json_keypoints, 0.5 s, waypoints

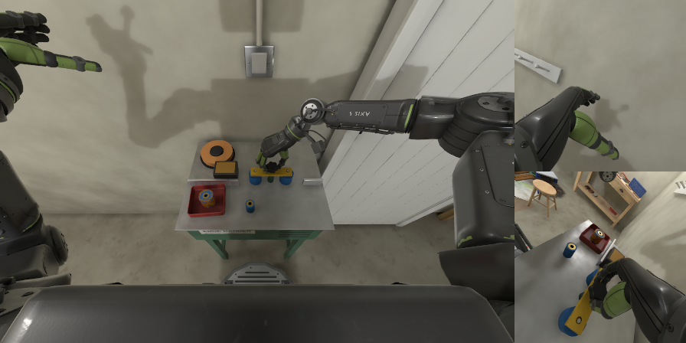R 454 -52 88, -2 -1 -100, -14 99 -1, 31, tips 16 23 124, 25 68 125, 7 70 125, -11 43 56, -22 42 50. L 461 346 443, 88 -38 -30, -48 -77 -43, 96, tips 15 12 123, 21 -106 124, 4 -106 125, -13 -107 122, -28 -104 102. Base. Head 0 54. Camera 95 1 561, 58 0 -81, 0 -100 0
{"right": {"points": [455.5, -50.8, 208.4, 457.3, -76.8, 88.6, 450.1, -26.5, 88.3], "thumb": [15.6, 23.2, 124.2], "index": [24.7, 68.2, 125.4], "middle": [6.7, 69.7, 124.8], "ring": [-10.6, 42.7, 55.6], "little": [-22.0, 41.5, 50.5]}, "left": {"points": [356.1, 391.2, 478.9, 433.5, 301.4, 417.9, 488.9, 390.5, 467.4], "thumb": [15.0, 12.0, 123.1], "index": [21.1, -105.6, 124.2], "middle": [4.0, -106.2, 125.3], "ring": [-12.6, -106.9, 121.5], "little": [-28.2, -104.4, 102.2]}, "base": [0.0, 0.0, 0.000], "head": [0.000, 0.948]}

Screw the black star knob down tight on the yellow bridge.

{"right": {"points": [456.7, -51.6, 208.6, 458.7, -71.6, 88.7, 453.2, -33.3, 88.5], "thumb": [16.1, 21.7, 124.3], "index": [24.5, 69.5, 125.4], "middle": [7.1, 70.7, 125.0], "ring": [-10.8, 42.9, 55.4], "little": [-21.3, 40.7, 51.0]}, "left": {"points": [356.5, 391.6, 478.6, 433.9, 301.9, 417.6, 489.3, 390.9, 467.2]}, "base": [-0.1, -0.1, 0.000]}
